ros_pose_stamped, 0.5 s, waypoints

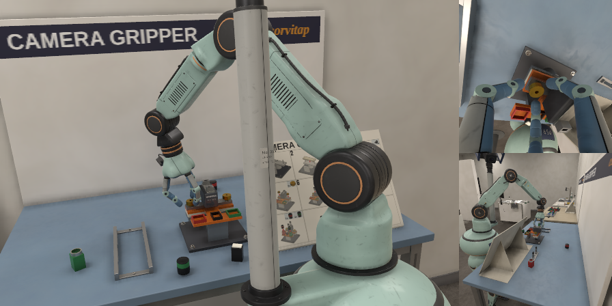R 422 253 107, -2 -22 -97, -6 -97 22, 43, tips 0 -29 146, 25 14 146, -25 15 147. Base. Camera -625 420 574, 92 -26 -30, -29 -96 -4
pose: {position: {x: 0.4223, y: 0.2529, z: 0.1068}, orientation: {x: 0.993, y: -0.030, z: -0.005, w: 0.112}}
gripper: {position: 0.0425}
thumb: {thumb_x: 0.0000, thumb_y: -0.0290, thumb_z: 0.1459}
index: {index_x: 0.0254, index_y: 0.0142, index_z: 0.1464}
middle: {middle_x: -0.0254, middle_y: 0.0154, middle_z: 0.1466}
base: {forward: 0.0000, left: 0.0000, turn_left: 0.000}

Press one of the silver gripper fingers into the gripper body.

pose: {position: {x: 0.4397, y: 0.2372, z: 0.1630}, orientation: {x: 0.993, y: -0.031, z: -0.005, w: 0.112}}
gripper: {position: 0.0423}
thumb: {thumb_x: 0.0000, thumb_y: -0.0287, thumb_z: 0.1469}
index: {index_x: 0.0253, index_y: 0.0142, index_z: 0.1468}
middle: {middle_x: -0.0248, middle_y: 0.0149, middle_z: 0.1469}
base: {forward: 0.0000, left: 0.0001, turn_left: 0.000}
